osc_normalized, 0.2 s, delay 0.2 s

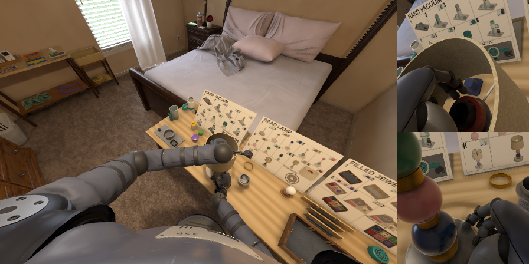R 440 -63 41, 57 41 -71, 58 -82 0, 40, tips 16 9 125, 15 85 125, 6 43 74, -10 41 66, -21 39 59. L 466 -45 245, 0 -1 -100, -100 -7 0, 65, tips 15 -7 125, 24 -87 126, 6 -86 125, -10 -40 66, -21 -39 59. Base. Camera 122 12 857, 60 10 -79, 16 -99 0

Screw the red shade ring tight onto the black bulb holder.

[0.000, 0.000, 0.000, 0.000, 0.000, 0.000, 0.46, 0.001, -0.025, 0.004, -0.001, 0.036, 0.007, 0.000, 0.000, -0.017, 0.000, 0.000, -0.017, 0.003, 0.006, -0.007, -0.003, 0.002, 0.000, 0.003, -0.004, 0.173, -0.03, 0.000, -0.030, 0.000, 0.000, 0.019, 0.000, 0.000, 0.020, 0.001, 0.000, 0.000, 0.000, 0.000, 0.000, 0.000, 0.000, 0.000, 0.000]
